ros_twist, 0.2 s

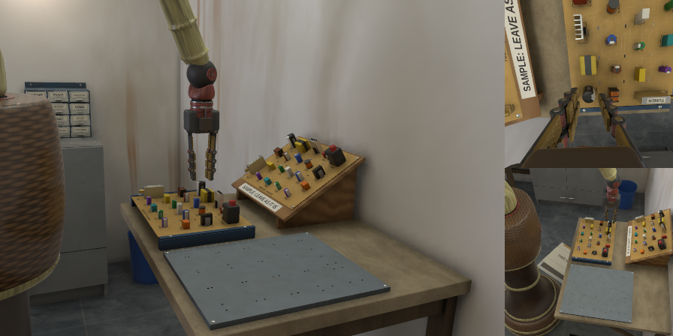R 630 61 86, 0 -1 -100, -95 32 -1, 34. Camera -152 -984 412, 67 71 -23, 73 -68 4

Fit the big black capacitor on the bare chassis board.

twist: {linear: {x: -0.008, y: 0.001, z: 0.196}, angular: {x: 0.00, y: -0.01, z: 0.00}}
gripper: {position: 0.074}
